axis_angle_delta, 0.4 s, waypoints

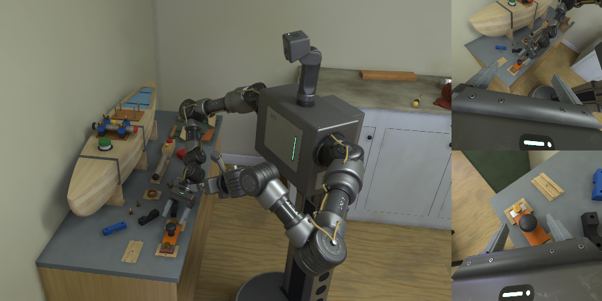R 470 -235 104, 64 39 -67, 52 -86 0, 79. L 457 85 488, 0 -82 -57, -100 1 -3, 110. Base. Camera 938 1053 1273, -41 -75 -52, -89 46 4

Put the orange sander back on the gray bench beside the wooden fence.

right position: -2.0 -1.1 6.3; rotation: -0.56 0.83 0.00 3.6; gripper: 11.0
left position: 0.0 0.0 0.0
base: 0.0 0.0 0.0
